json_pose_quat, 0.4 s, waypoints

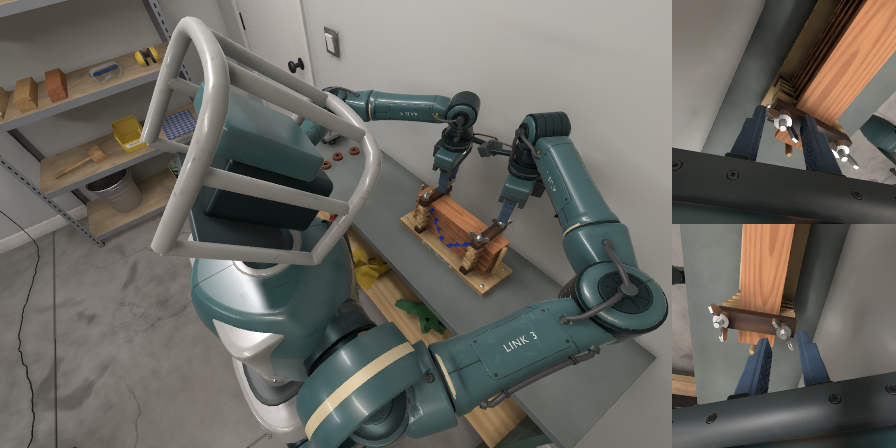R 528 -73 194, 0 0 -100, 91 41 0, 28. L 527 96 162, 0 0 -100, -95 -30 0, 37. Base. Camera 6 -294 750, 27 59 -76, 84 -53 -11
{"right": {"position": [0.528, -0.073, 0.194], "rotation": [0.000, -0.541, -0.841, 0.000], "gripper": 0.028}, "left": {"position": [0.527, 0.096, 0.162], "rotation": [0.003, -0.807, 0.591, 0.000], "gripper": 0.037}, "base": [0.000, 0.000, 0.000]}

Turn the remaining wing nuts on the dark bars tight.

{"right": {"position": [0.529, -0.074, 0.170], "rotation": [0.000, -0.552, -0.834, 0.000]}, "left": {"position": [0.524, 0.108, 0.199], "rotation": [0.002, -0.803, 0.596, -0.001]}}
